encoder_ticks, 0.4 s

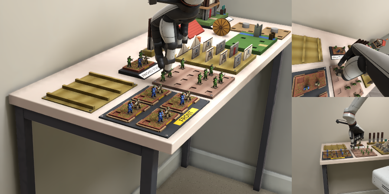R joints -13 21 111 -62 53 89, 630 19 57, -3 3 -100, 56 -83 -4, 3, tips 21 49 177, 22 85 178, 8 62 105, -14 57 94, -30 55 85. Torso joints 464. Camera 427 1264 501, 18 -90 -40, -98 -22 5
1903,2290,3306,1340,2654,3055,3,21,49,177,22,85,178,8,62,105,-14,57,94,-30,55,85,464

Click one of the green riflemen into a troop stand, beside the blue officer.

1903,2309,3313,1326,2633,3090,0,21,54,177,22,80,178,9,62,105,-14,57,94,-30,55,84,464
